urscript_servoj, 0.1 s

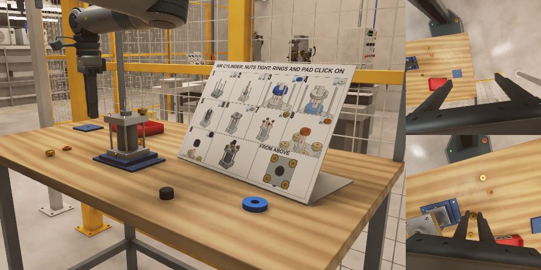R joints 77 28 -93 118 -104 88 -66, 485 -76 958, -1 -1 -100, 40 92 -1, 24. L joints 105 56 -75 98 -77 116 -134, 563 384 1297, 0 0 -100, 0 100 0, 128. Torso joints 813. Base. Camera -100 -953 1140, 76 60 -24, 62 -79 -1
servoj([1.3509, 0.4887, -1.6201, 2.0577, -1.8083, 1.5323, -1.1547]) # right
rq_move(208) # right
servoj([1.8330, 0.9733, -1.3101, 1.7026, -1.3435, 2.0169, -2.3400]) # left
rq_move(0) # left
set_torso([0.813])
set_base([0.000, 0.000, 0.0000])

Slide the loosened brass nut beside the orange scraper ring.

servoj([1.2509, 0.3998, -1.5953, 1.9541, -1.8999, 1.5401, -0.6126]) # right
rq_move(255) # right
set_base([0.000, 0.000, 0.0001])
